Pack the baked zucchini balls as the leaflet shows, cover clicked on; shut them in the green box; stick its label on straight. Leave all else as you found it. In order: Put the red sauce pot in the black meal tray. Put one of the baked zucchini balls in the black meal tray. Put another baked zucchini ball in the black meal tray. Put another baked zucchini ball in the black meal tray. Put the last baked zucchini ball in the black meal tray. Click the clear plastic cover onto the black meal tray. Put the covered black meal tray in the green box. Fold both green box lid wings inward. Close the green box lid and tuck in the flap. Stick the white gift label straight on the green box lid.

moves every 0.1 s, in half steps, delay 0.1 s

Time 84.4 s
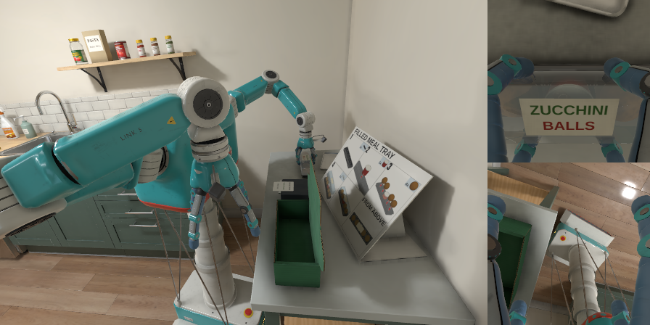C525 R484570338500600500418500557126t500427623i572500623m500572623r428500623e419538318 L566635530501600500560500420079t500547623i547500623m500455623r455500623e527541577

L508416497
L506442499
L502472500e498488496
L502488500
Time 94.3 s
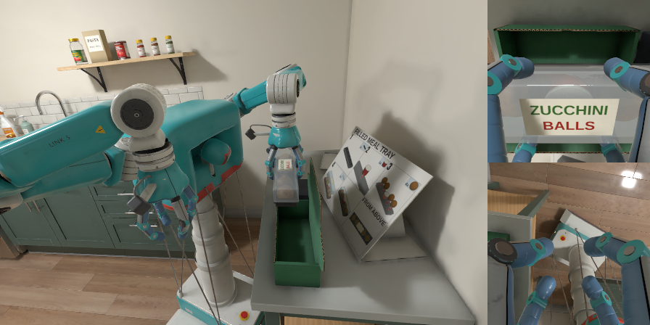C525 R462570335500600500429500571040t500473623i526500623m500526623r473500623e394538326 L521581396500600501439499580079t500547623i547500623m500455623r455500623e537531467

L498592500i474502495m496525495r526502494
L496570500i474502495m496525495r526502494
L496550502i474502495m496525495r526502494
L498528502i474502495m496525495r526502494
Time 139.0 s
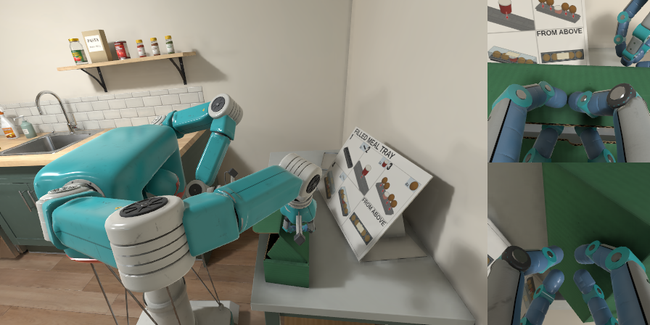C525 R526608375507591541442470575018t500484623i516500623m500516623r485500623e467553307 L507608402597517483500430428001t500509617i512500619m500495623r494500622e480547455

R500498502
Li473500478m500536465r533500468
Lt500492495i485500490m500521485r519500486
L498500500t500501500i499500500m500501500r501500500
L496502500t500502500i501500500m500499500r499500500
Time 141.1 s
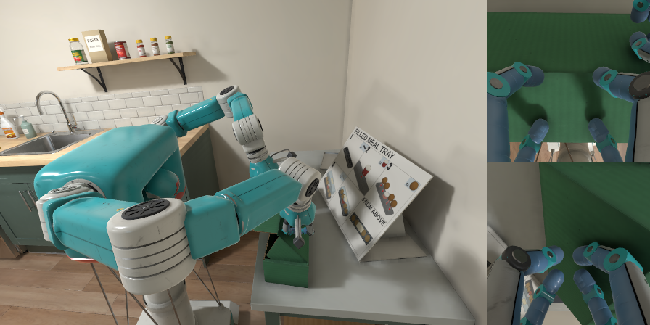C525 R526610376507591541442470575018t500484623i515500623m500516623r485500623e467553307 L513602400525597494551482416060t500536623i537500623m500463623r464500623e485543474

Ri504500501 L506524499
L506520501r499500500
Ri502500501 L504520500
Ri501500501 L504518498
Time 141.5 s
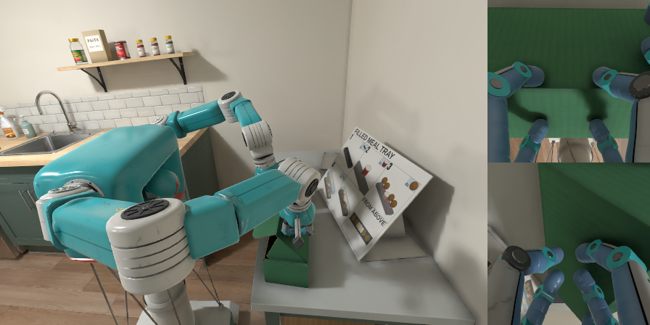C525 R526610376507591541442470575018t500484623i518500624m500516623r485500623e467554307 L515607399520598495551485415060t500536623i537500623m500463623r463500623e486547472

Ri498500500
Ri497500499 L502504500
Lr501500500
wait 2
Lm500501501
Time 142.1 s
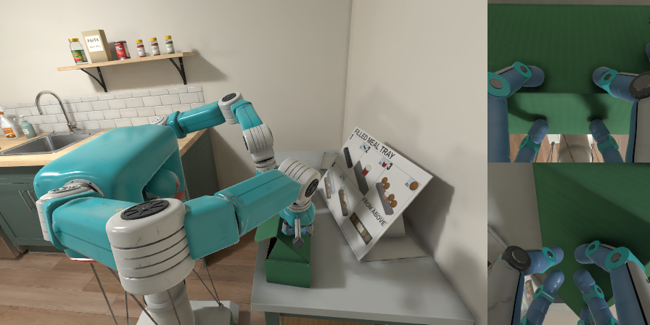C525 R526610376507591541442470575018t500484623i516500623m500516623r485500623e467554307 L515609399520598495551485416060t500536623i537500623m500463623r463500623e486549472

hold
R500498500 Lr501500501
hold
Lr501500500
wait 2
R518484498498500500500 Lm500501500
R542474499494502501500
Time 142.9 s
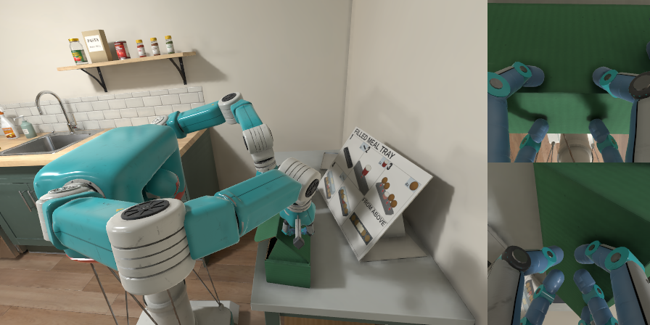C525 R526610375507591541442470575018t500484623i516500623m500516623r485500623e467554307 L515609399520598495552486416060t500536623i537500623m500463624r463500623e486549472

R563492513484506502500
R573520530475508503500
R570542544477508504500
R557554551483506504500 Lm500501499
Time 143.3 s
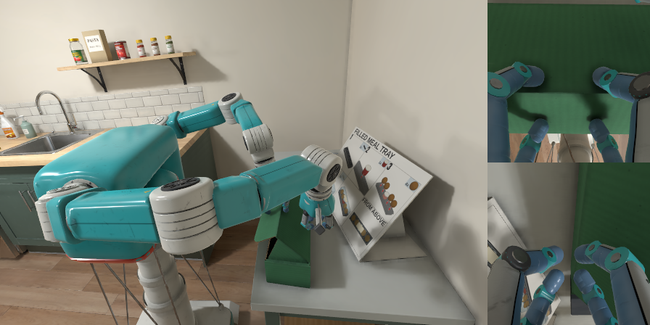C525 R541611379506595529445479581018t500484623i516500623m500516623r485500623e475554322 L515609399520598495552486416060t500536623i537500623m500463623r463500623e486549472

R533558548
R513552544496502500500
R501538530
R496528522500500498500
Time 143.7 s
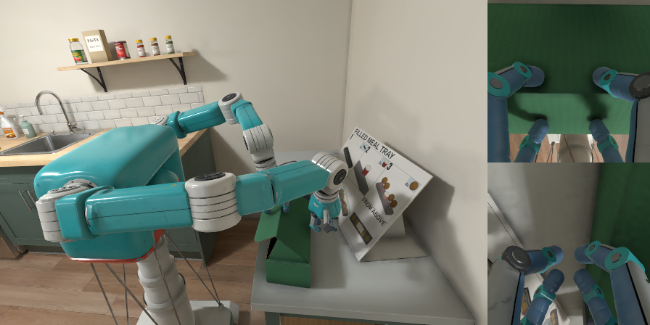C525 R547623389505597523448483583018t500484623i516500623m500516623r485500623e481562341 L515609399520598495551485415059t500536623i537500623m500464623r463500623e486549472

R490522513
R489516505
R492508501 Lm500500501
R492506501
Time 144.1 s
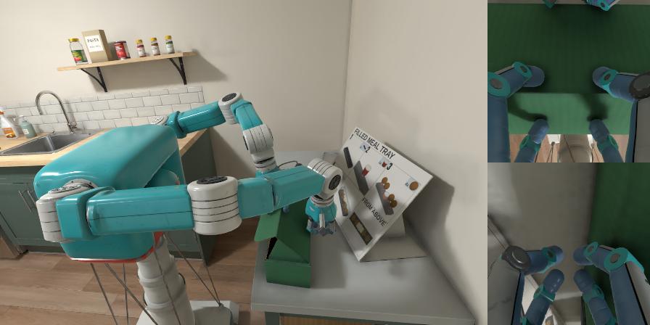C525 R546628391506597523447483583018t500484623i514500623m500516623r485500623e481565342 L515609399520598495551485415059t500536623i537500623m500464623r463500623e486549472

Lr501500501
Ri504500501
Ri506500502
Ri507500502 Lm500499500
Ri508500503
L504504500497500490500r501500500
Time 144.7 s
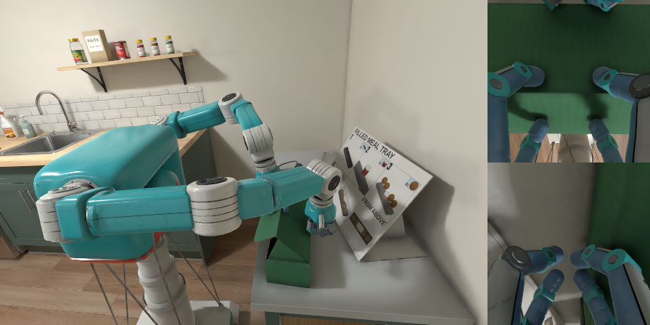C525 R545628391506597523447483583018t500484623i511500622m500516623r485500623e481565341 L515609399520598495551485415059t500536623i537500623m500464623r463500623e486549472

Ri509500503 L504506500496500481500
Ri510500503 L506506501496500477500
L506506501495500475500
Ri511500503 L506508499495500473500
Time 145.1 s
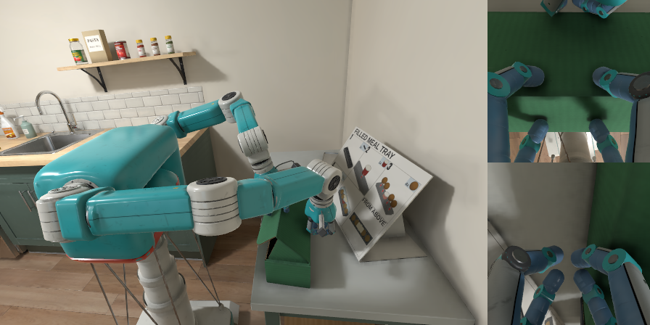C525 R545628391506597523447483583018t500484623i512500622m500516623r485500623e481565342 L516609399529595493549479416060t500536623i537500623m500463623r463500623e486548473

L508510499495500473500r502500500
Ri512500504 L508512499493500473500
L506512501493498475500
Ri513500504 L506512501495498475500
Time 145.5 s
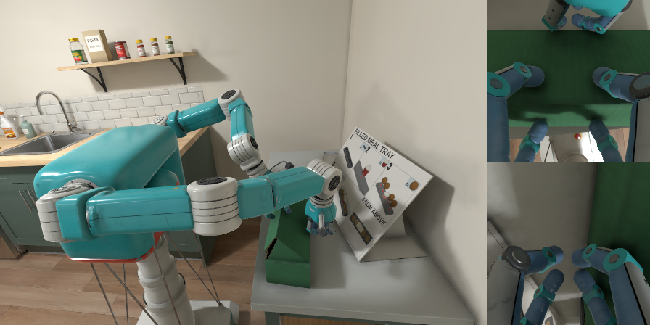C525 R545628391506597523447483583018t500484623i513500622m500516623r485500623e481565342 L518611399546588488544466417060t500536623i537500623m500463623r463500623e486546475

L506512501496500477500m500501501
Ri513500503 L504508500498500484500m500501500
L504504500499500490500
Ri514500503 L502502500499500494500
